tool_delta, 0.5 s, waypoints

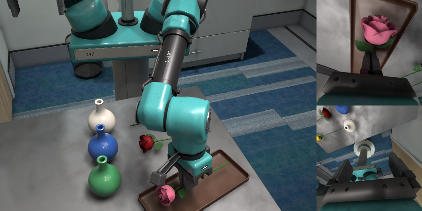R -280 345 761, 0 100 0, -99 0 -13, 94. L 78 650 492, 5 100 -8, -58 9 81, 3. Camera 700, 1 65 76, 100 -1 0

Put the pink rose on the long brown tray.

R500500500 L500502508500500500497
